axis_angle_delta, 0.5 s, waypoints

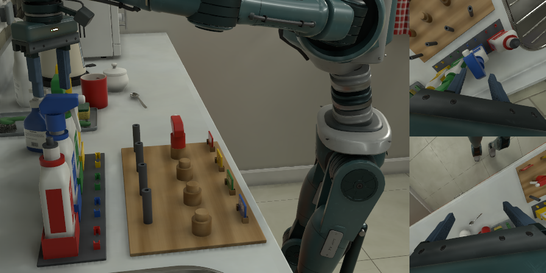R 371 -190 317, 0 0 -100, 0 100 0, 110. L 573 442 270, 0 0 -100, 47 88 0, 50. Base. Camera 166 1354 569, 13 -91 -38, -99 -14 0

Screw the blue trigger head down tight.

right position: 0.0 0.0 0.0
left position: 0.0 0.0 -3.2; rotation: 0.00 0.00 1.00 11.0; gripper: 1.0
base: 0.0 0.0 0.0
